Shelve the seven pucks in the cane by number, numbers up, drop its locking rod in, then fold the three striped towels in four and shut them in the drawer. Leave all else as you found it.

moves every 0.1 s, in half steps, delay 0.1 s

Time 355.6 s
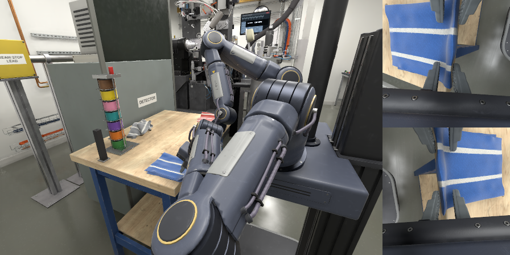C522 R500599411447585494421453539022e523486459 L491599393467587538579547461021e500553294

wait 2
L504496501
R511498497 L511496497
R520498494 L518496492
R524496489 L522498491
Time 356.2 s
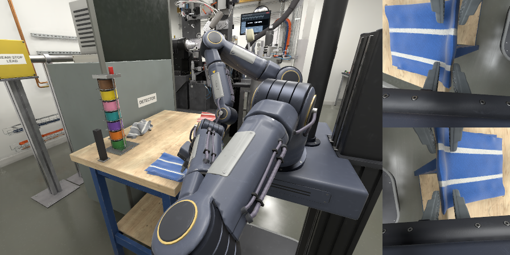C522 R501599410447585494421453539022e523486459 L493599393467586538579547461021e500553294

R522496491 L522498491e515508492
R522498491 L522496491
R521494492 L522494491500500497500
R513480504495500493500 L510480493497500492500
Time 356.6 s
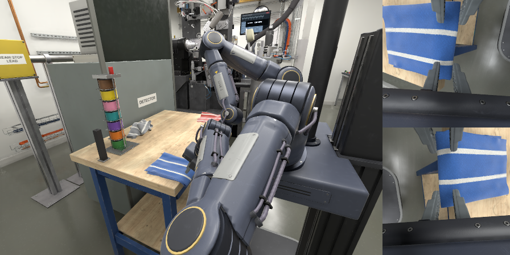C522 R506598408447585494421453539022e522486457 L497598390467587538579547461021e503554292

R506464514492500485500 L497464497492500485500
R501456520492500482500 L490456499491500483500e458446516
R501452520492500482500 L490452499491500483500e464448513
R504454517491500483500 L493454496491500483500e471448511
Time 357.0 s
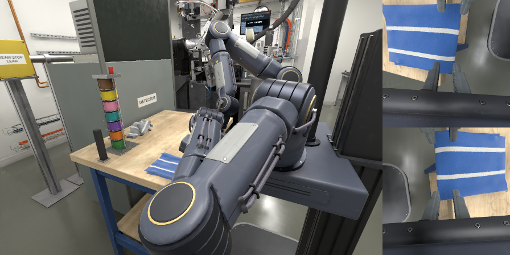C522 R507591411456589490416464541022e529477462 L496591389476591533583536459021e497545293

R502456515491500483500 L494456497491500483500e475452510
R502472510494500489500 L497472500495500487500
hold
L501500501500500500500
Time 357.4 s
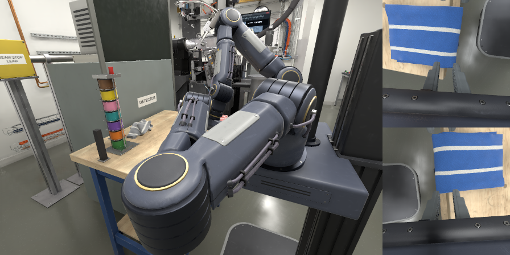C522 R507584413465592485413474543022e540465466 L494584389486595528587526457021e493536295

hold
R501498501
L503498500 B503494500
B510484500
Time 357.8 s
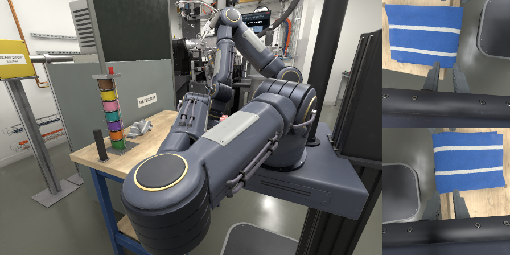C522 R507584414465593485413474542022e540465466 L494584389486595529587526457021e492536296

B516472500
B522462499
B526455499
B529449499
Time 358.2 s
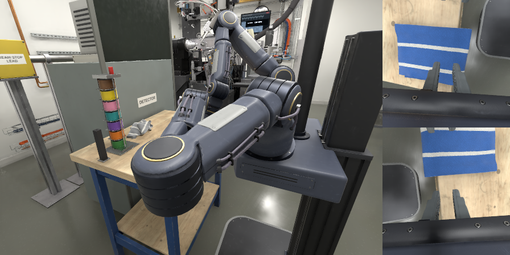C522 R506584433465592485413474543022e539465485 L493584408486595529586526457021e491536315

B530447499
B530448499
B528451499
B525456499
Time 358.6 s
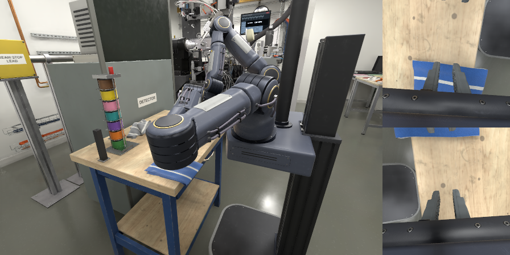C522 R504584459465592485413474543022e538465510 L492584434486595528586526457021e489536340

B521464500
B515475500
B508486500
hold
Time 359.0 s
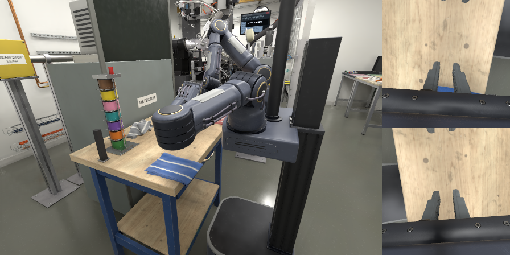C522 R503584472465592485413474543022e537465523 L491584448486595528586526457021e489536353

hold
hold
hold
hold
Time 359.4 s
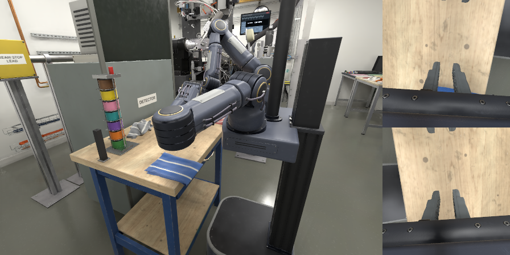C522 R503584472465592485413474543022e537465524 L491584447486595529586526457021e489536354

hold
hold
R490486526500502500509
R477474552500502497517
R470468562500504494500
